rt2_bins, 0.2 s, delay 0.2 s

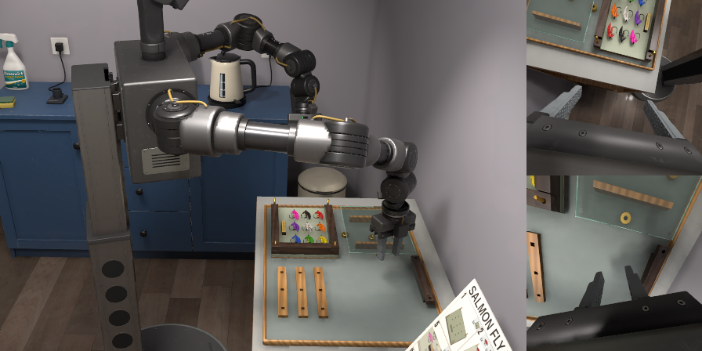R 597 -356 904, 0 0 -100, 98 18 0, 38. L 527 148 973, -12 -43 -90, -96 27 0, 110. Base. Camera -81 -1517 1850, 24 84 -48, 96 -26 1

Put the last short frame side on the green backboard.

0 146 114 122 128 128 101 167 128 128 128 128 128 128 0 128 128 128
